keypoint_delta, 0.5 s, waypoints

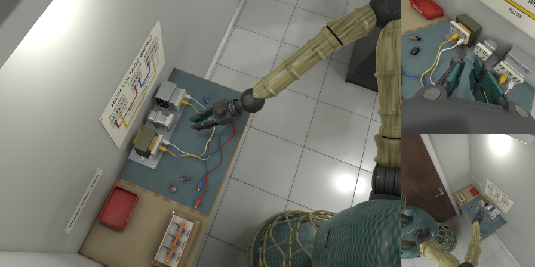R 26 1113 483, -81 57 -14, -17 -1 99, 19. Camera 1229, 3 93 37, 100 -3 0

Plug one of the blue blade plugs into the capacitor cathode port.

R493510442603500378505500415
